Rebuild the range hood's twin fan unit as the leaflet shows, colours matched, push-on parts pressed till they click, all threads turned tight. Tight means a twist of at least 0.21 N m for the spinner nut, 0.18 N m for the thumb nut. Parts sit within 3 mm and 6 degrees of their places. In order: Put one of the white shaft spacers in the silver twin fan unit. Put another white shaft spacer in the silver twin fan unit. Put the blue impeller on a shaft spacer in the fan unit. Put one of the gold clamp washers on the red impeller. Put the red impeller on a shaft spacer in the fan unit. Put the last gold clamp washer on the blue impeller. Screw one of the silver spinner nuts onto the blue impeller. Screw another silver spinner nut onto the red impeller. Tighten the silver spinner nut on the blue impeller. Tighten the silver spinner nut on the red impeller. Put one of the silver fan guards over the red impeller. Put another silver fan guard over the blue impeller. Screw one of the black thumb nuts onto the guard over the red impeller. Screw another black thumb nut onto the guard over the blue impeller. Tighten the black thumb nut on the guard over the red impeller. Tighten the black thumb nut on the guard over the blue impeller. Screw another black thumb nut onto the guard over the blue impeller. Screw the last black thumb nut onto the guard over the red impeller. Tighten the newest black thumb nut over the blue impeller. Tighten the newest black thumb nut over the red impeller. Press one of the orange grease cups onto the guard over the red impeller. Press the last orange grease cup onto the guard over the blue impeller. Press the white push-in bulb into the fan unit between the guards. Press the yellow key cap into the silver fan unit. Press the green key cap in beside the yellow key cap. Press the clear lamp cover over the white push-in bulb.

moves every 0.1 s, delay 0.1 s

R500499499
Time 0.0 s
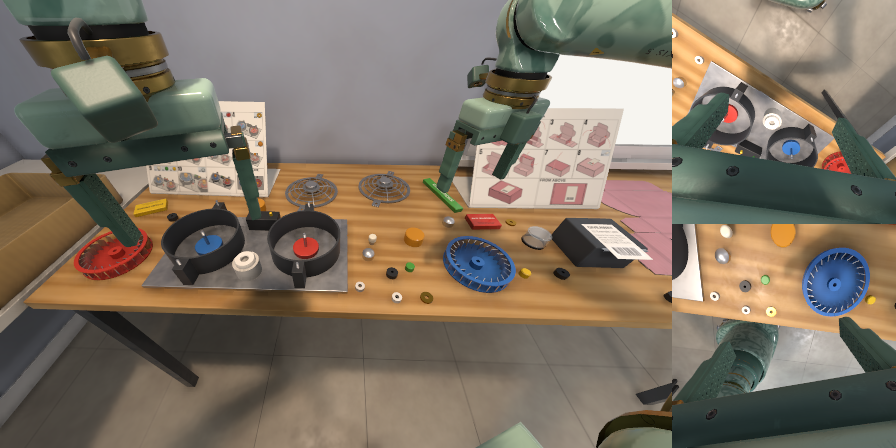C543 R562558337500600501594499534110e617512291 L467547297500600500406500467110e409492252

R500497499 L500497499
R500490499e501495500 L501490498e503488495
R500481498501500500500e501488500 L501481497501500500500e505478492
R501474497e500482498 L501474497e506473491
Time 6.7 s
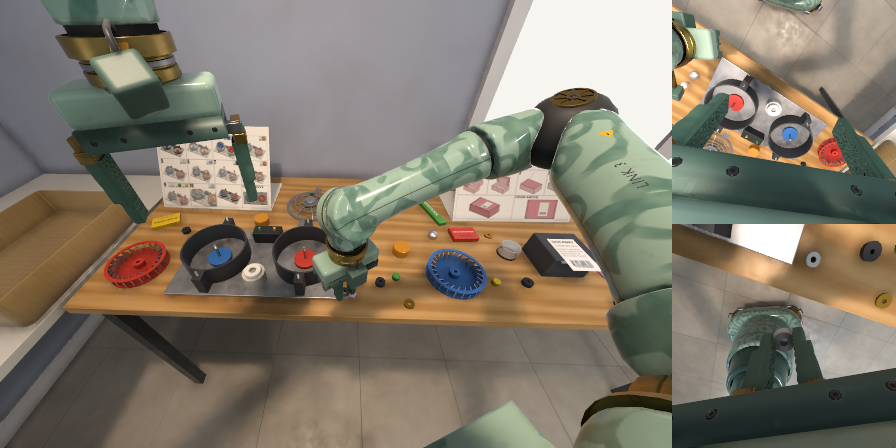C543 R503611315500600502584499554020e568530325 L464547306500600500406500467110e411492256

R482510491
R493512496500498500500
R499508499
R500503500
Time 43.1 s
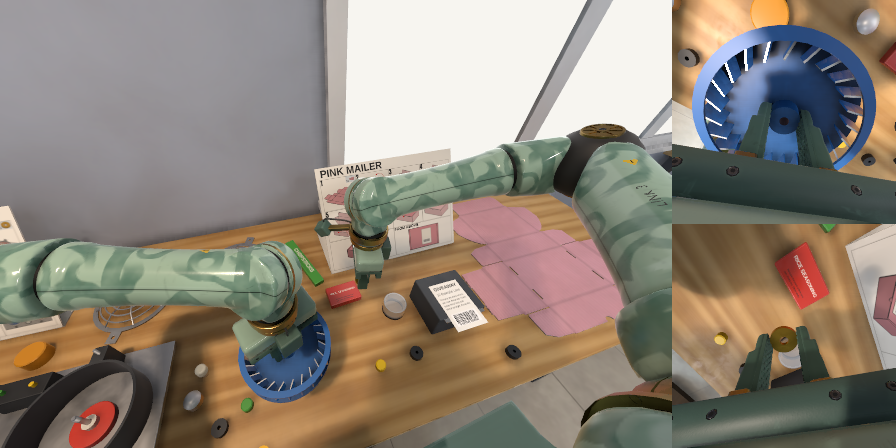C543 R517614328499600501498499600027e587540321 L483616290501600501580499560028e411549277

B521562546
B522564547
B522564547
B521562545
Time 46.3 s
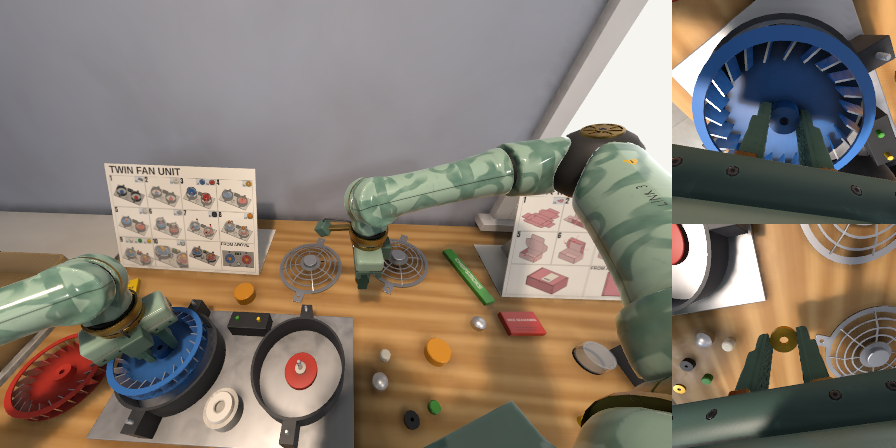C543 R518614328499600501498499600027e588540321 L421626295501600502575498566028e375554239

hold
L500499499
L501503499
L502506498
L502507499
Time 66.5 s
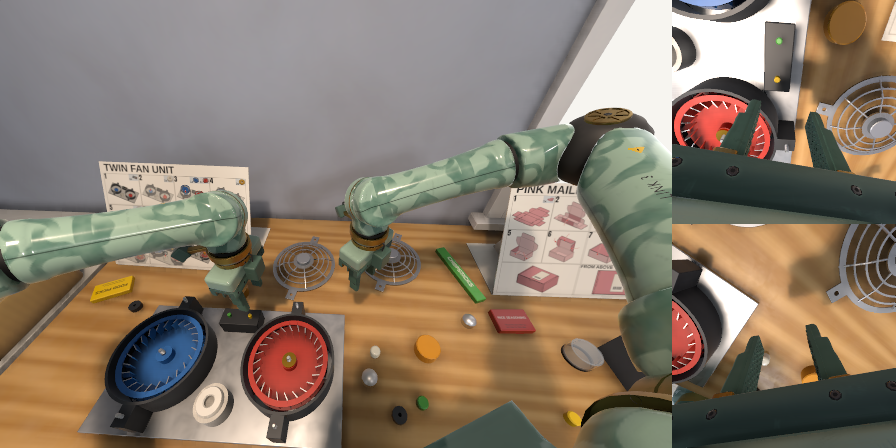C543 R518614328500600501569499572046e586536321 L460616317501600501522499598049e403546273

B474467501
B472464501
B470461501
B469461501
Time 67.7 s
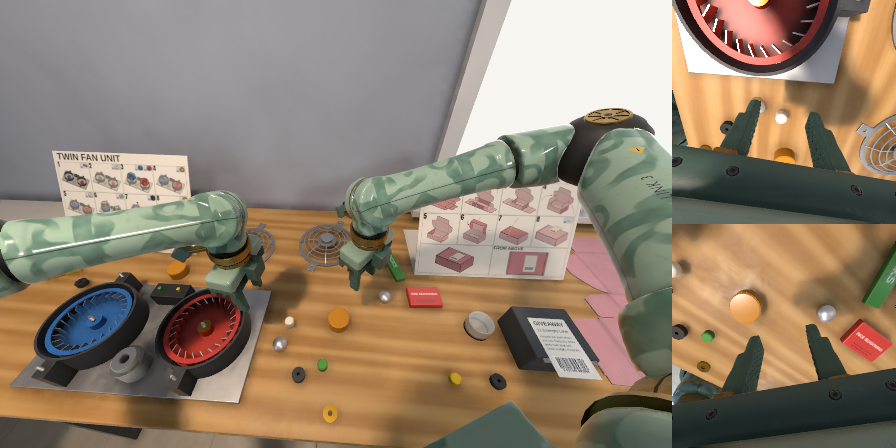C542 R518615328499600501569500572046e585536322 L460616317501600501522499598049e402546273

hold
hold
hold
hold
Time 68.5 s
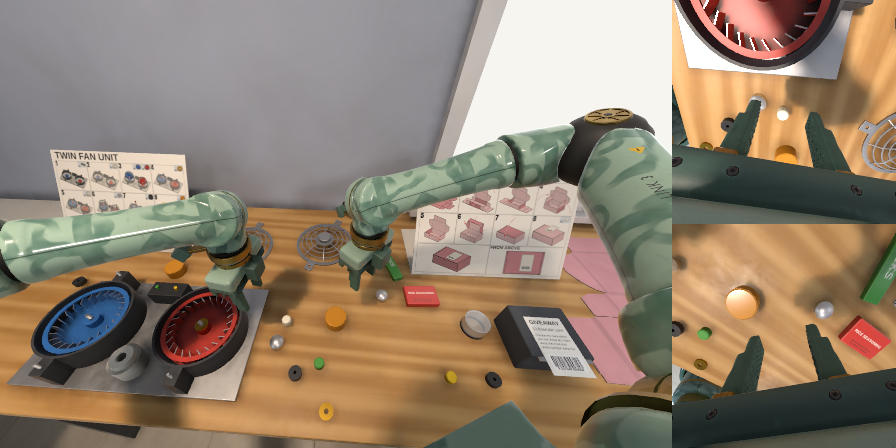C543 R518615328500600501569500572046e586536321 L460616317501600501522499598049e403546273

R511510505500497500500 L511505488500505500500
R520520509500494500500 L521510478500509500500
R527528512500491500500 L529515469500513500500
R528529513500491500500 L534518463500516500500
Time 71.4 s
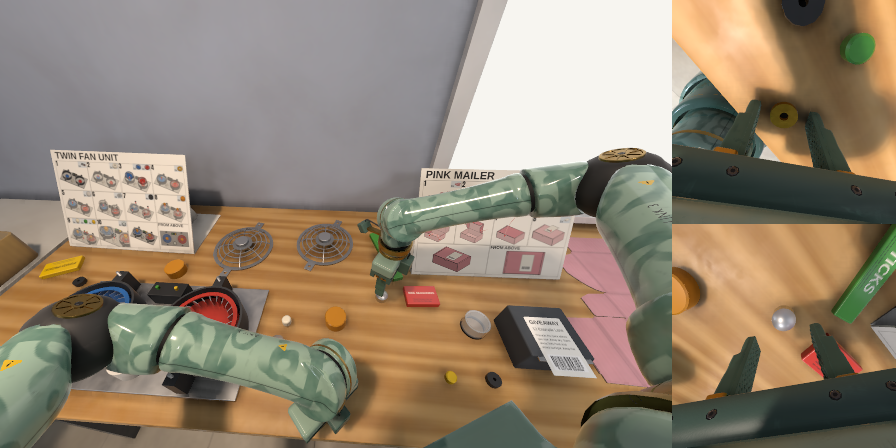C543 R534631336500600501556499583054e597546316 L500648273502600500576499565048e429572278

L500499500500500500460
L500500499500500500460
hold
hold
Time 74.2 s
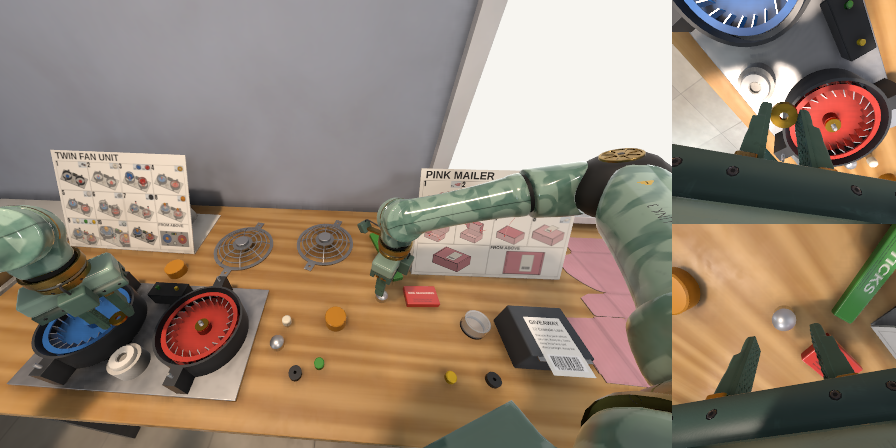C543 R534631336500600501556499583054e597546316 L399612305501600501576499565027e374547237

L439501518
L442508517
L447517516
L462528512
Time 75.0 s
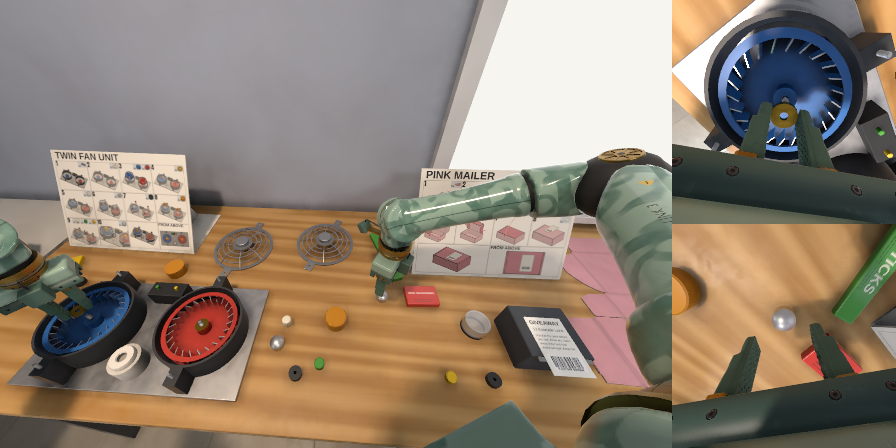C543 R534631336500600501556499583054e597546316 L364626315500600501576499565027e379556245

hold
hold
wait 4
L501499499
hold
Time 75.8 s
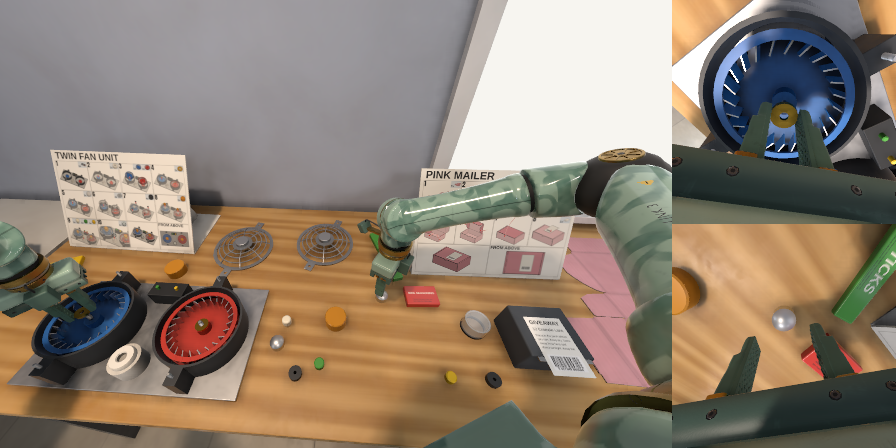C543 R534631336500600501556499583054e597546316 L365628316500600501576499565027e379557245

hold
hold
L500503500
L500505501
L501506501
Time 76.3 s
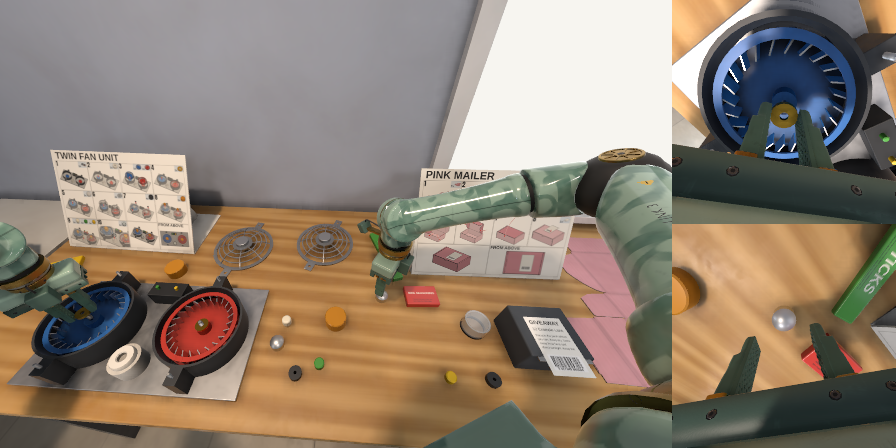C543 R534631336500600501556499583054e597546316 L365629316500600501576499565027e379558245

L501505500e500499502
L500504499
L500502499
L500501500
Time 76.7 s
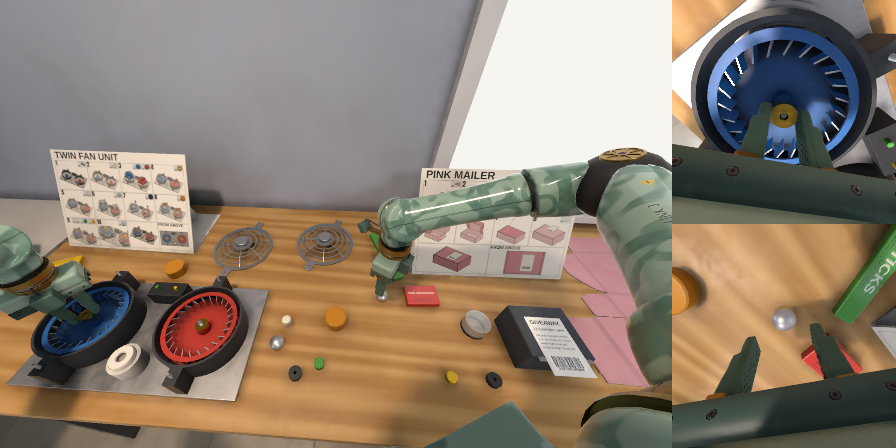C543 R534631336500600501556499583054e598546316 L365631316500600501576499565027e380558246

hold
hold
hold
L500503499
L500507499
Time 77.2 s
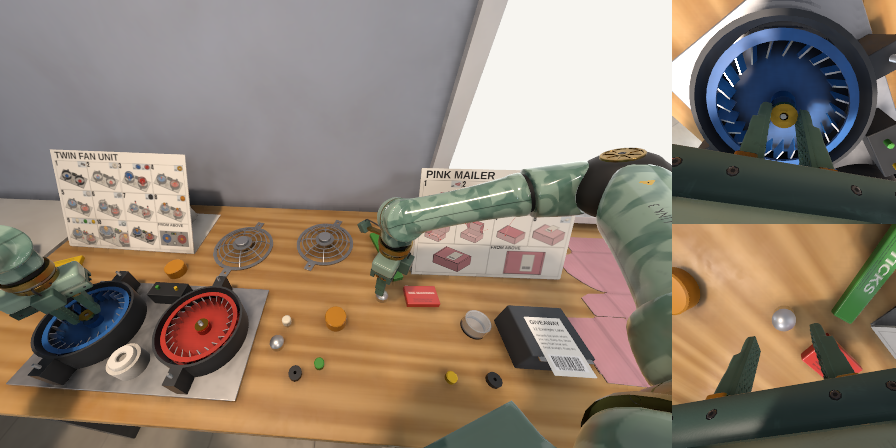C543 R534631336500600501556499583054e598546316 L365631316500600501576499565027e380558246

L500508500
L500505500500500500519
L500502499
hold
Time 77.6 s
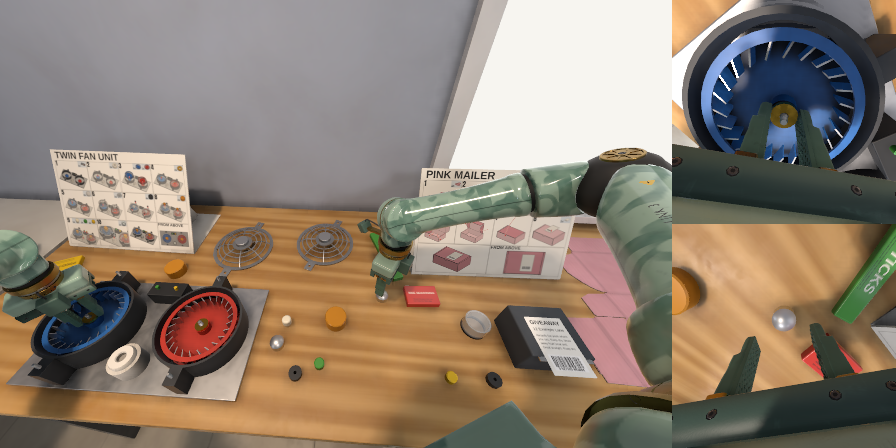C543 R534631336500600501556499583054e598546316 L365634316500600501576499565035e381559247

hold
hold
hold
L500491500
L500483500
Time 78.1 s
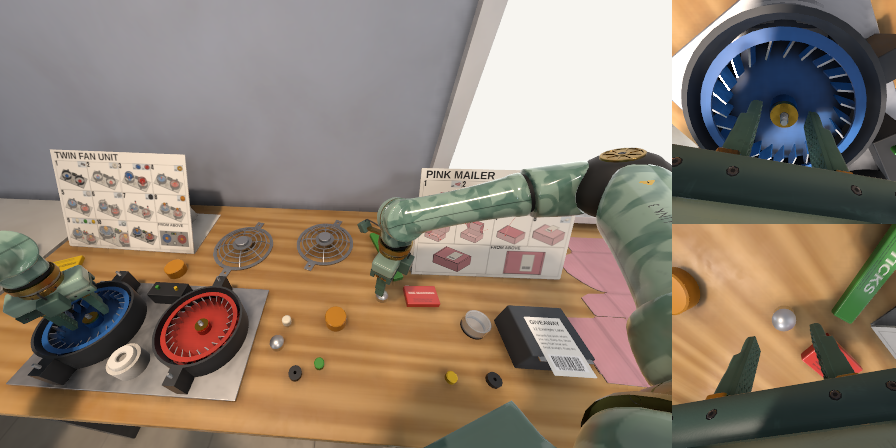C543 R534631336500600501556499583054e598546316 L365634316500600501576499565046e380559247

L500481500
L503484499500499500500
L509480499500496500500
L519476498500492500508
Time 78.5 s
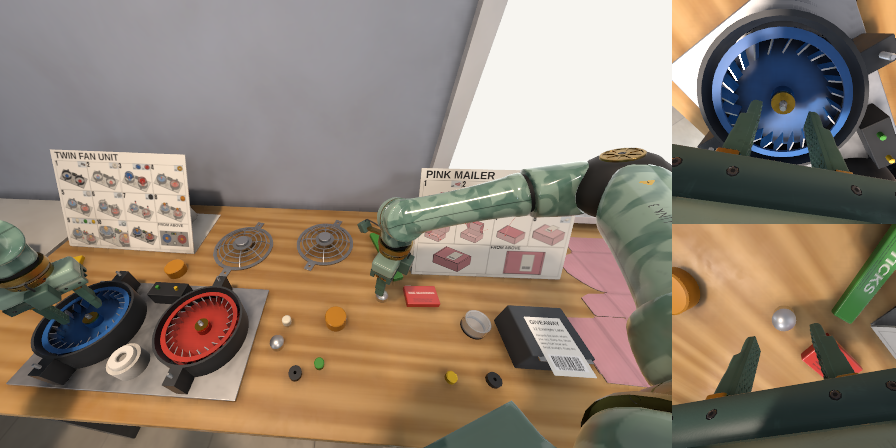C543 R534631336500600501556499583054e598546316 L366625316500600501574499567046e378555244

L537482497500485500500
L553493495500478500500
L563499494500474500500e499491500
L565500494499472499500
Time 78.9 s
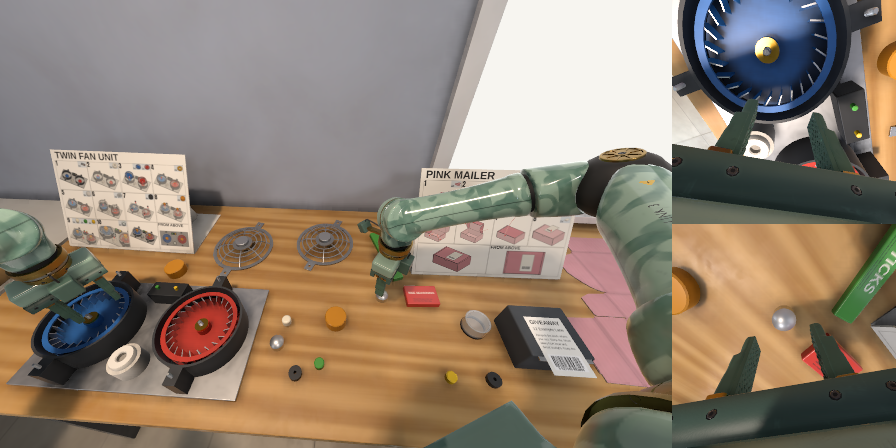C543 R534631336500600501556499583054e597546316 L386621314499600502552499586054e376551242

L566500494499472499500
L567501494500472499500
L567500495500472499500
L567500494500472499500
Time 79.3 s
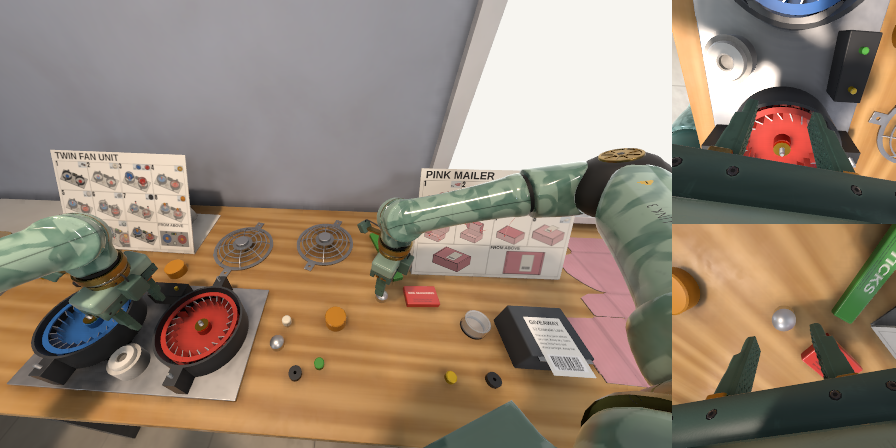C543 R534631336500600501556499583054e597546316 L414621311500600502513498599054e380549248

L566500494500472499500
L567500494500472499500
L566499494499472499500
L566500494499472499500
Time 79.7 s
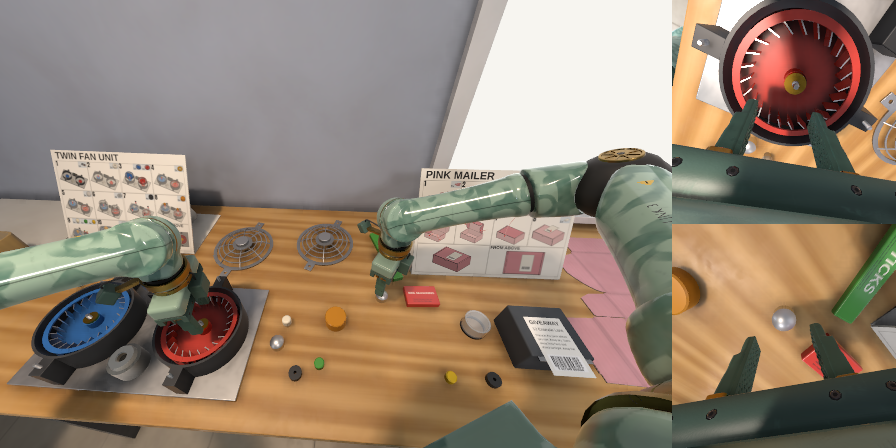C543 R534631336500600501556499583054e597546316 L442621308500600501472499596054e389547261

L564501494500473499500
L560504495501474500500
L547516496500480500500
L532526497500487499500
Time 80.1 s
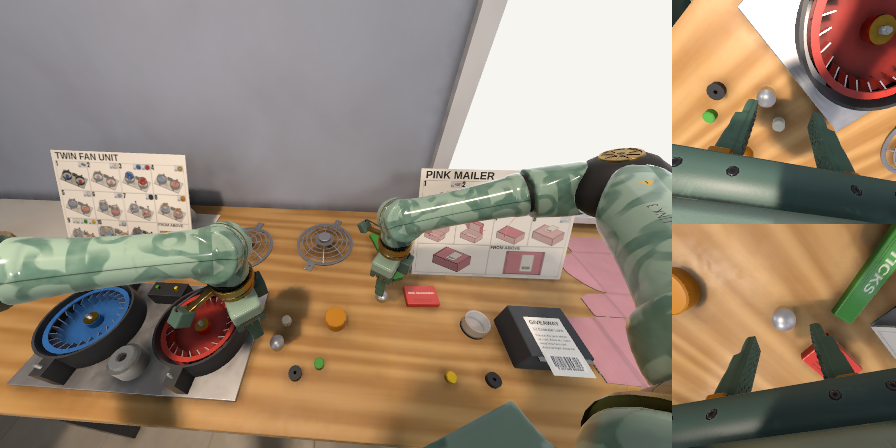C543 R534631336500600501556499583054e597546316 L465623306500600501442499581054e401545272

L515526498500493499500
L505519499
L501509499
hold
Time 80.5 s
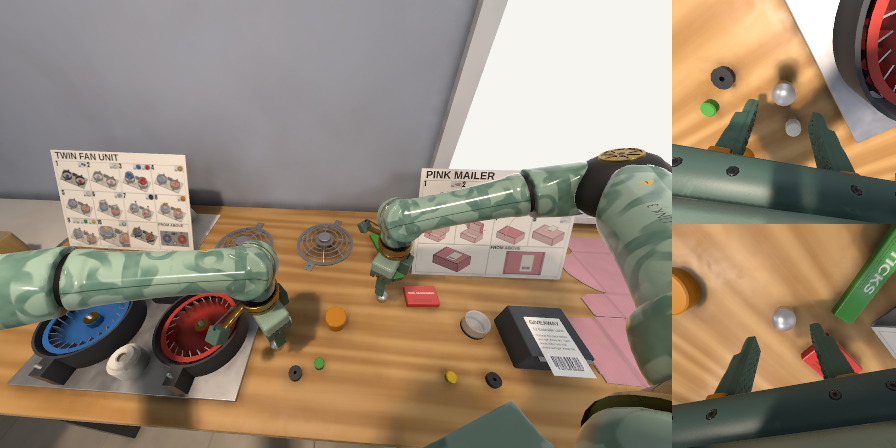C543 R534631336500600501556499583054e597546316 L471632305501600500435500576054e409552276

hold
L499500500
L499501500
L500507500
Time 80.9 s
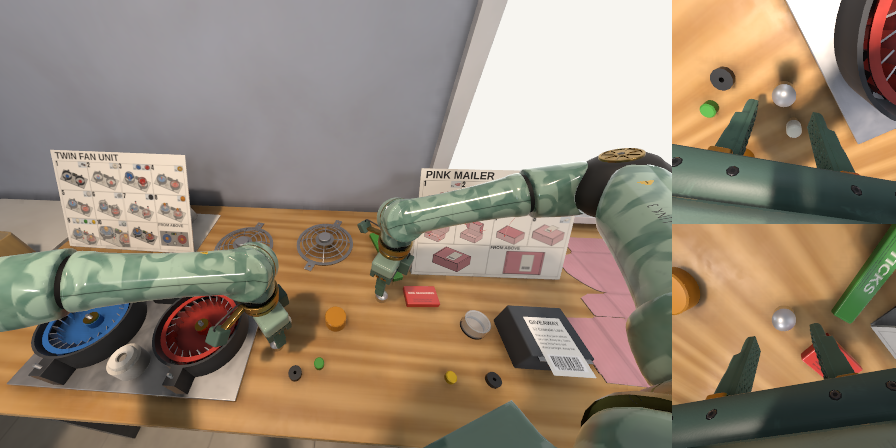C543 R534631336500600501556499583054e597546316 L471633305501600501435500576054e409552276

L500515499
L499525499
L499530500
L500525500501499499500
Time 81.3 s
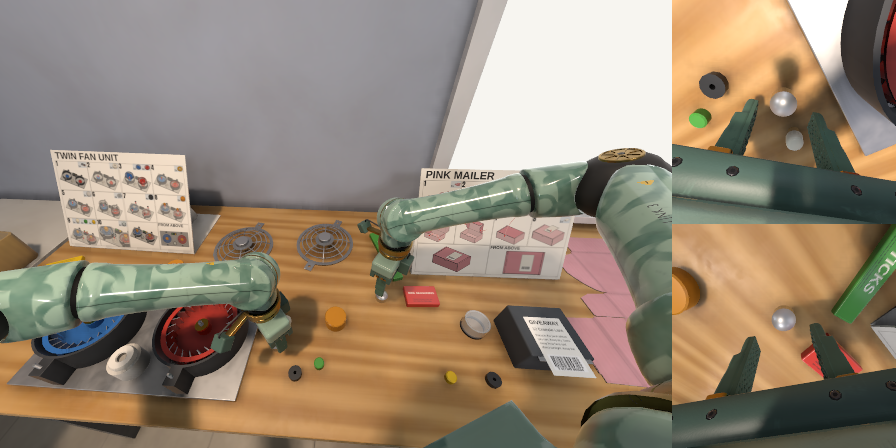C543 R534631336500600501556499583054e597546316 L471641305501600500435500576054e409557275

L500516499
L500510499
L500506500
L500503500
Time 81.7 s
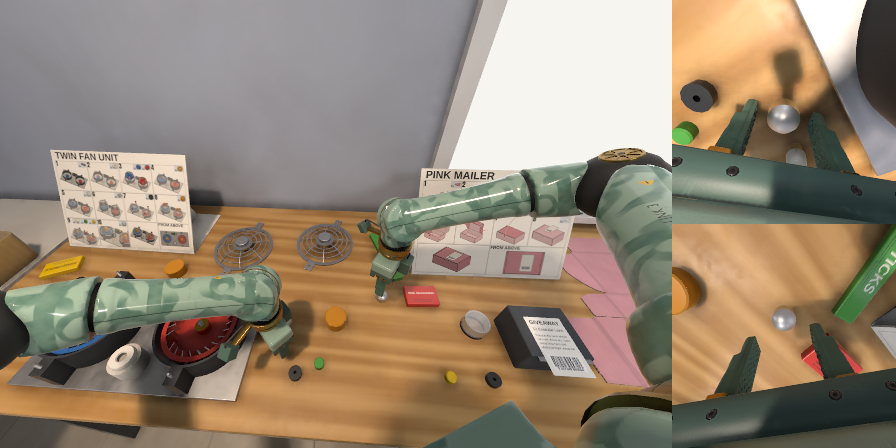C543 R534631336500600501556499583054e597546316 L471647305502600501434500576054e411562274

hold
hold
L500500499500500500460
L500500500500500500460
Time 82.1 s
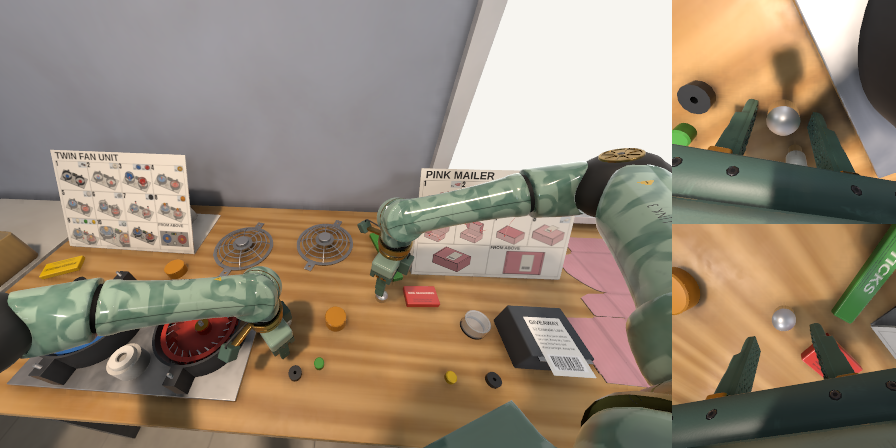C543 R534631336500600501556499583054e597546316 L471648305502600501434500576051e411563274

L500500500500500500464
hold
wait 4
L500491499
L500483499
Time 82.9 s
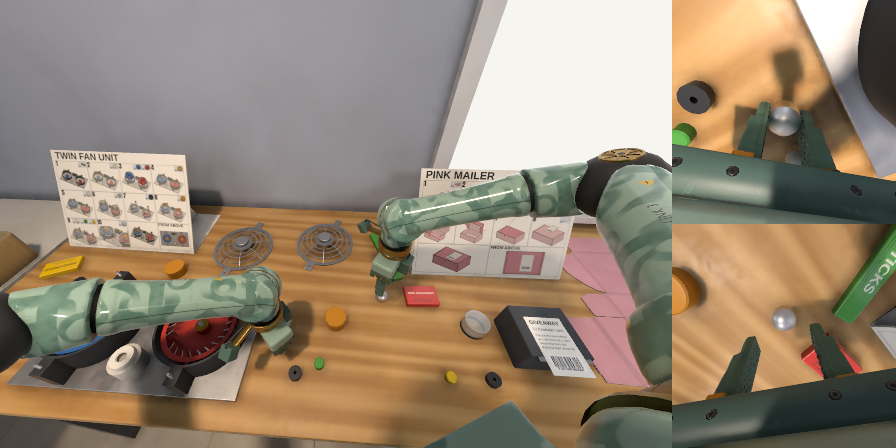C543 R534631336500600501556499583054e597546316 L471648305502600501435500576030e410562274

L500480500500499500500
L500482500500495500500e499484504
L500482500499483500500
L500481500499471500500
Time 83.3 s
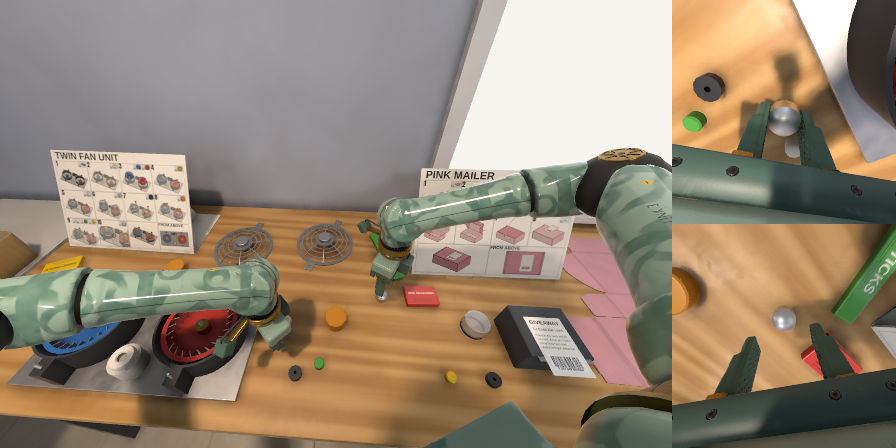C543 R534631336500600501556499583054e597546316 L471641305502600502432500573030e409557275

L500479499500461500500
L500477499500456500500
L500476499500454500500
L500476500500454500500
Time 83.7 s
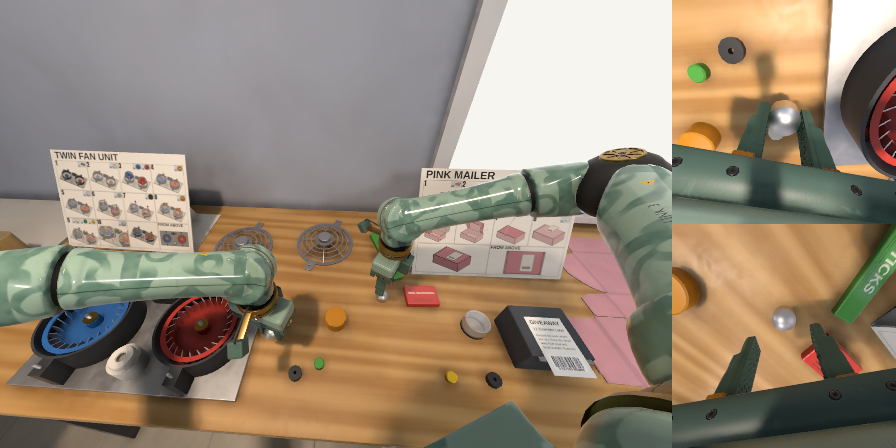C543 R534631336500600501556499583054e597546316 L471631305501600501402501521030e409546276

L501477500499454499500
L500477500499454499500
L500478499500458500500
L500480499500463500500
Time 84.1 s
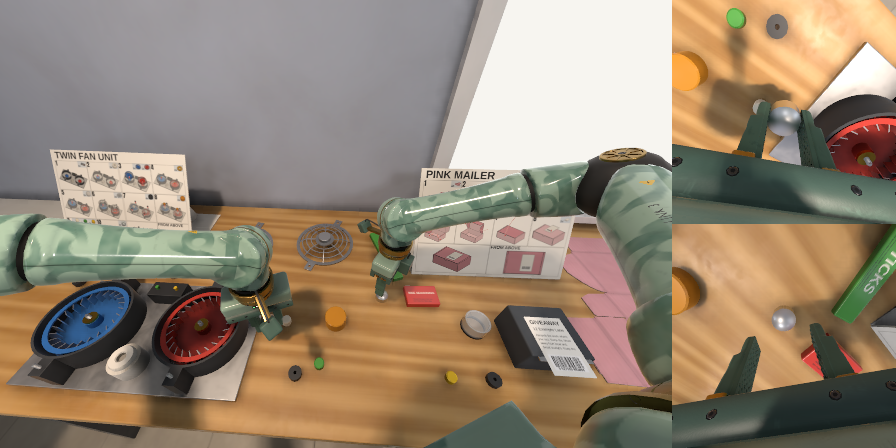C543 R534631336500600501556499583054e597546316 L471621305502600501411502455030e410535276

L500486500500472500500
L500491500500483500500
L500496499500492500500
hold
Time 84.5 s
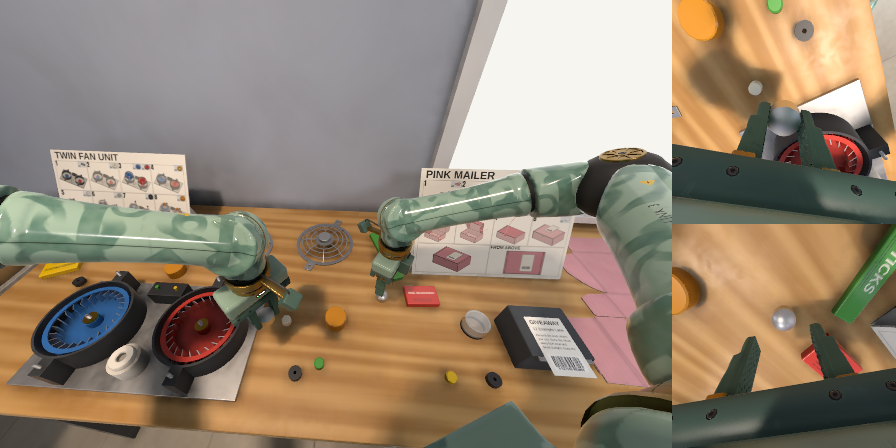C543 R534631336500600501556499583054e597546316 L471616305501600501431502427030e410530276

hold
L501499500
R500501499
R500507500
R500516500
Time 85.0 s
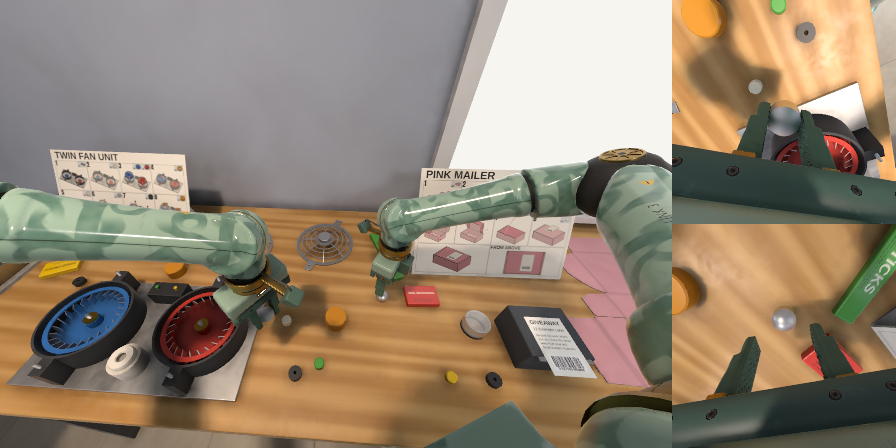C543 R534632336500600501556499583054e597547316 L471616305501600501433502426030e410530276

R500525500
R500530499500499500500
R500525499
R500517499
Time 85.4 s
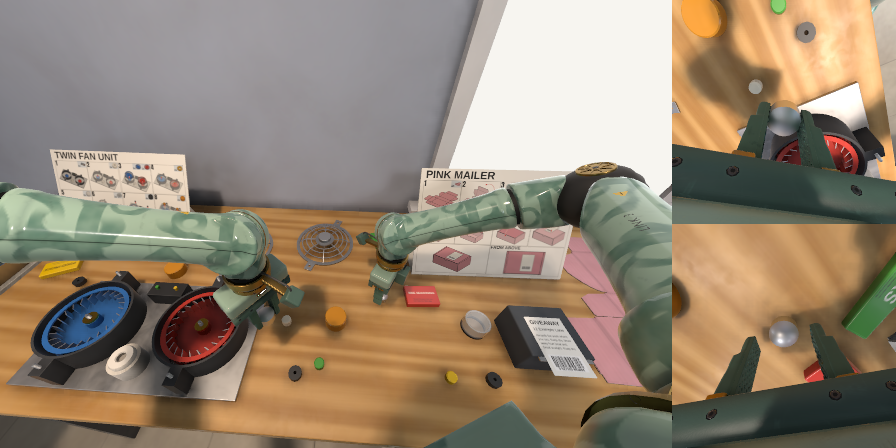C543 R534643336500600500555500583054e595552317 L471616305501600501433502426030e410530276

R500509500
R500506500
R500503500
hold
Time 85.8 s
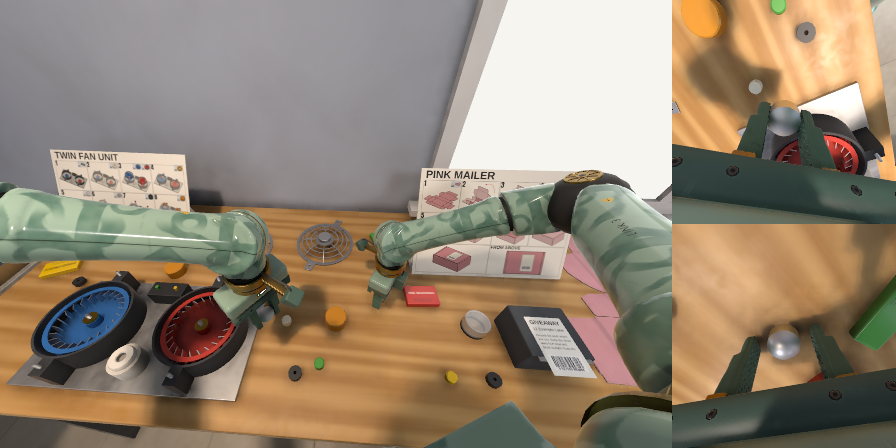C543 R534647336500600501555499583054e594555317 L471616305501600501433502426030e410530276

hold
R500499499500500500460
R500499499500500500460
R500499500500500500460
R500500500500500500490
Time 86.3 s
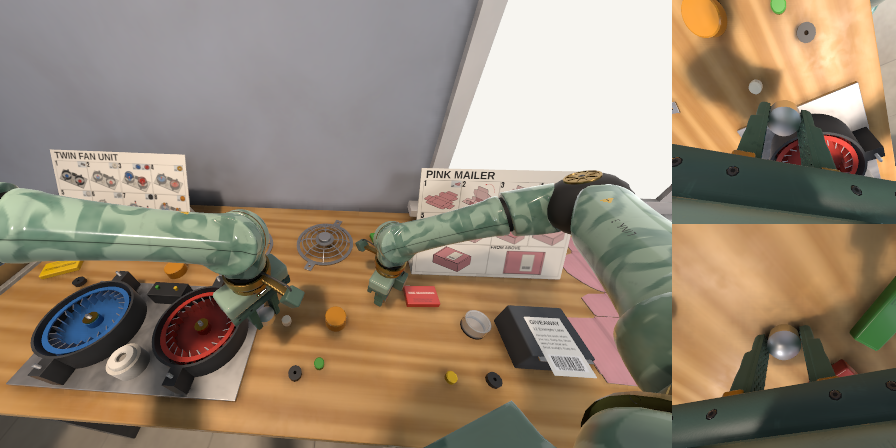C543 R534647336500600501555499583030e594555317 L471616305501600501433502426030e410530276

R500500500500500500490
R500500499500500500490
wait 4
R500491500
R500480500
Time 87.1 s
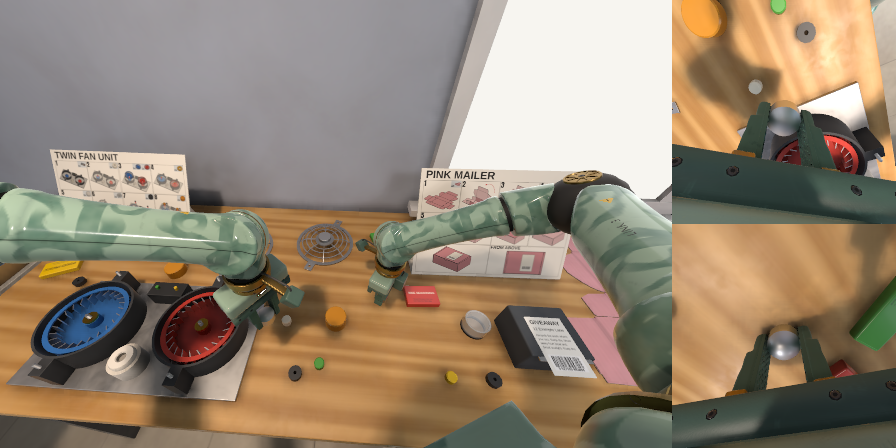C543 R534647336500600501555499583030e594554317 L471616305501600501433502426030e410530276

R500465500500498500500
R499455499500493500500e509474498
R496453498500480500500
R494459496500467499500
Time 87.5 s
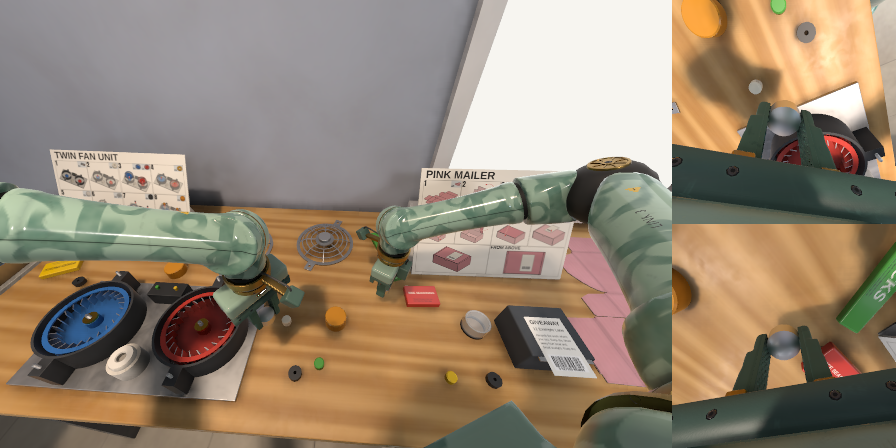C543 R534634336500600501552499586030e597548316 L471616305501600501433502426030e410530276

R493472496500458499500
R492484496500455500500
R492491496499454500500
R492492496500454499500
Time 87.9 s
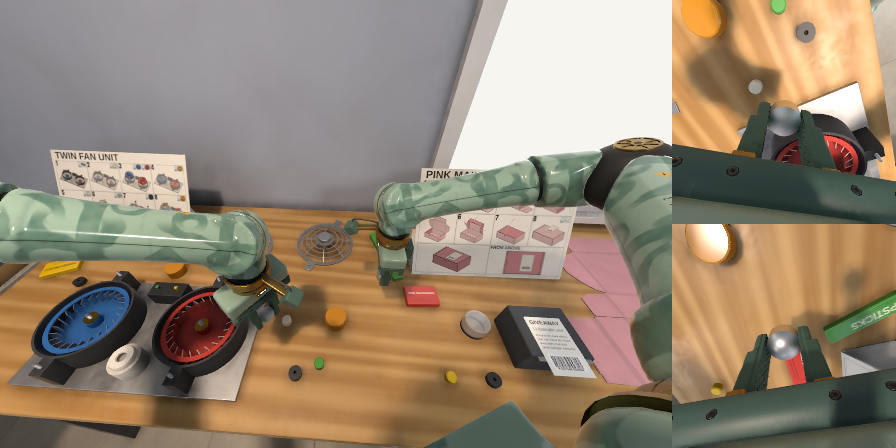C543 R531621334500600501489499599030e597543317 L471616305501600501433502426030e410530276

R492492496500454500500
R492492496500454500500
R492492496500455500500
R492492495500455500500e496500502
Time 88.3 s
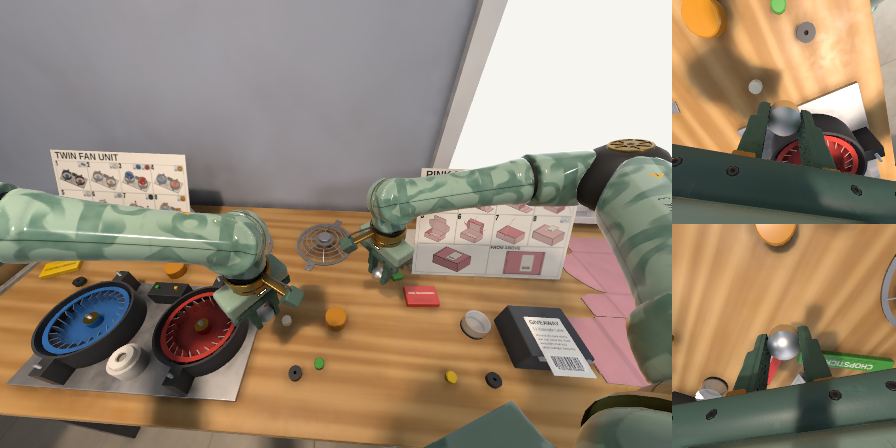C543 R528617333500600501429500570030e595544318 L471616305501600501433502426030e410530276

R493493495500454500500e496499502
R492492496500454501500e496500502
R492492496500454501500e496501502
R492492496500454500500
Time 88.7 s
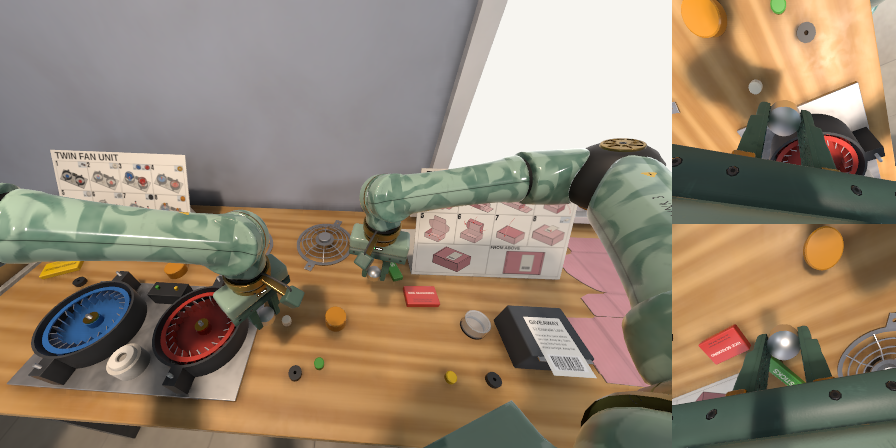C543 R524614331500600501400500510030e593544319 L471616305501600501433502426030e410530276

R493492496501454500500
R492492496500454500500
R492492496500455500500
R492494496500455500500
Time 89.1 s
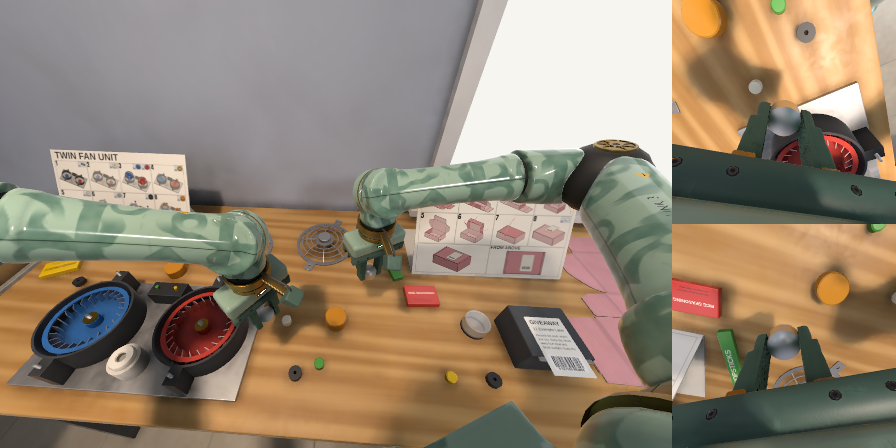C543 R521611330500600501412500452030e592545319 L471616305501600501433502426030e410530276

R494499496500460500500
R495505496500468500500
R497510498500480500500
R499512499500491501500
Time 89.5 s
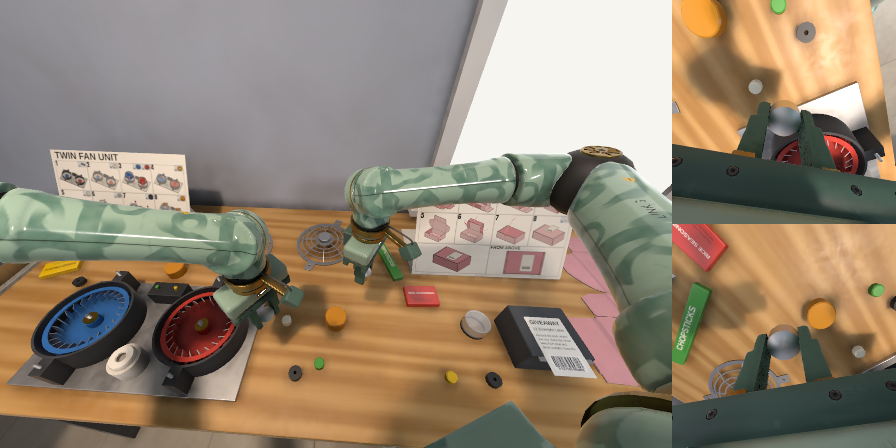C543 R519611328500600501453501412030e590548320 L471616305501600501433502426030e410530276

R500508499
hold
hold
hold
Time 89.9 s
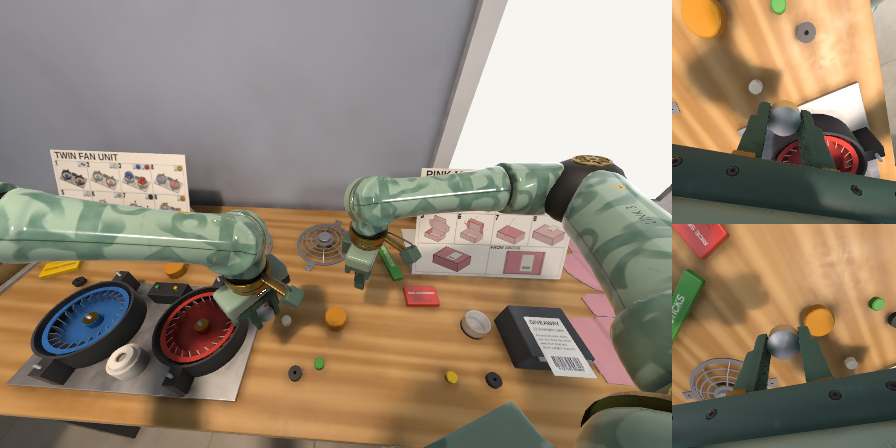C543 R518615328499600501461500408030e590550320 L471616305501600501433502426030e410530276

B502502500
B505507500
R499499500500500499500 L499500500 B509512500
B512516500
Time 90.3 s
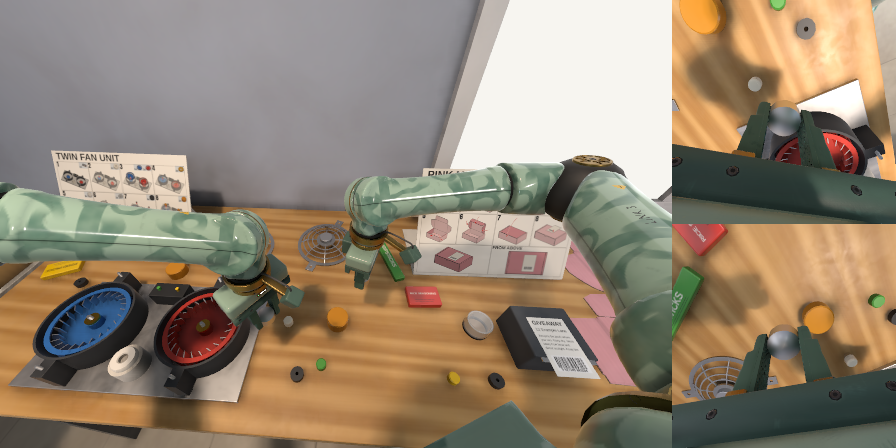C543 R518615328499600501460500408030e590550320 L471616305501600501433501426030e411530276

B515520500
B519525499
B522528499
B523531500
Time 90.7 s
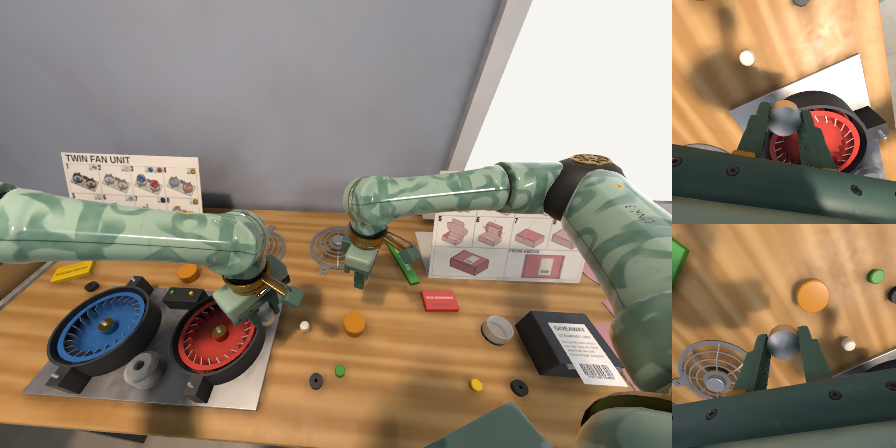C542 R518614328500600501460501408030e589550320 L471616305501600501433502426030e410530276

B524533500
B526534499
B527534499
B526533500
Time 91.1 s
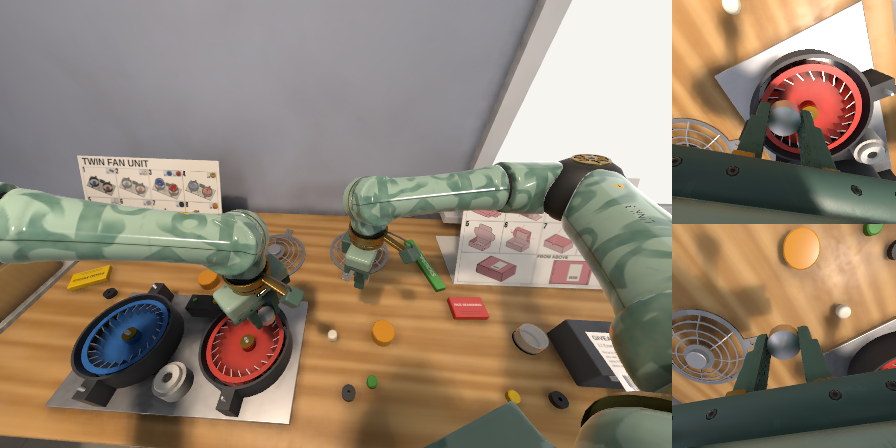C542 R518614328500600501460501408030e591550319 L471616305501600501433502426030e413530276

B525533500
B523531500
B521528499
B519525499
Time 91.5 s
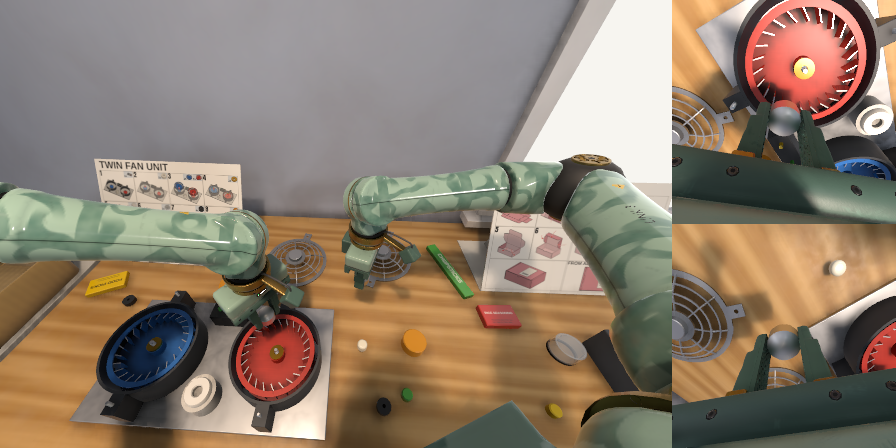C543 R518614328500600501460501408030e590550320 L471616305501600501433502426030e411530276

B516522500
B513517500
B509512500
B506508500
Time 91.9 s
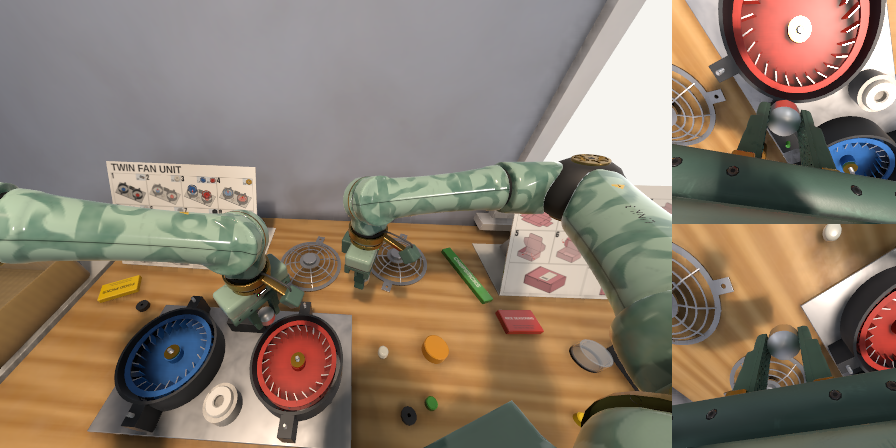C543 R518614328500600501460501408030e590550320 L471616305502600501433502426030e411530276

hold
hold
hold
hold
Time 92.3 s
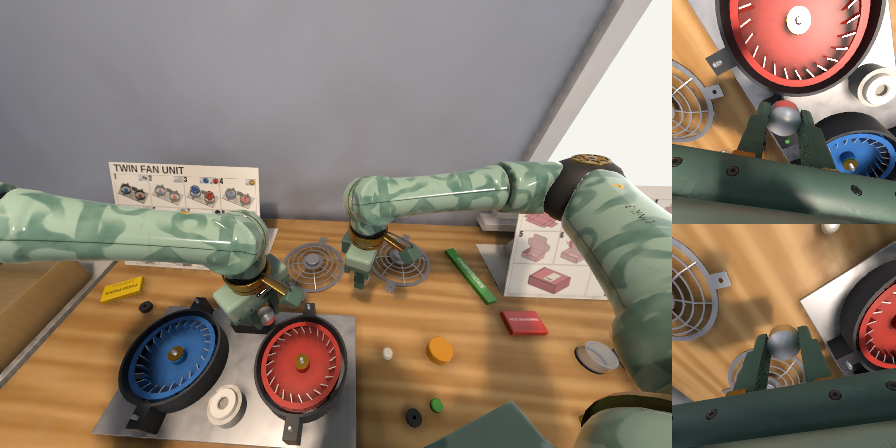C543 R518614328500600501460501408030e589550320 L471616305501600501433502426030e410530276

hold
L493501498500497500500
L484503496500494500500
L469507493500488500500
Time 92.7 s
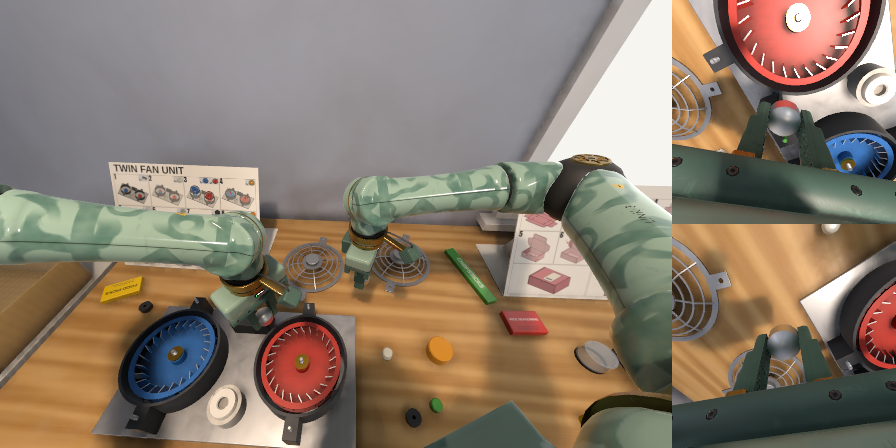C543 R518614328500600501460501408030e589550320 L469616305501600501435502424030e410530276

R499500499 L456510490500483500500
R495501494500496500500 L448512489500480500500
R490503488500492500500 L444513488500478501500
R481506478500485500500 L444513488500478501500
